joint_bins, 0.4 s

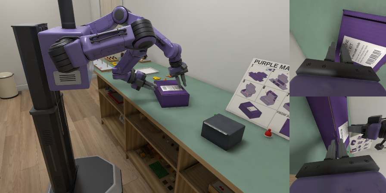R joints 108 6 51 125 -5 112 11, 460 -16 887, 90 -3 -43, 43 -2 90, 12. L joints 124 -18 24 67 -17 -47 146, 626 -22 893, 34 -2 -94, -94 4 -35, 19. Torso joints 705. Base. Camera 225 -967 1274, 17 89 -42, 98 -18 1

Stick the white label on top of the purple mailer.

117 99 100 104 102 148 144 32 138 130 133 146 134 125 130 54 128 128 128 128
